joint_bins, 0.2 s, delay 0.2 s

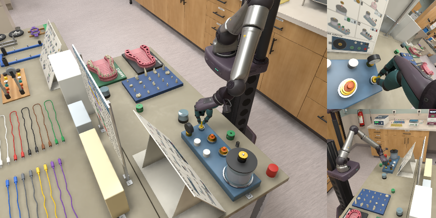R joints -83 44 -26 99 -32 48 119, 382 359 89, 7 -2 -100, 85 -52 7, 0, tips 16 34 124, 17 51 126, 6 45 62, -10 43 56, -22 42 51. Torso joints 677. Base. Camera 793 1079 923, -23 -70 -67, -94 35 -5

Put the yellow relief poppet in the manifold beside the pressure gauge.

127 128 128 129 128 128 129 0 128 128 128 128 128 128 128 128 128 128 128 128 128 128 128 128 128 128 128
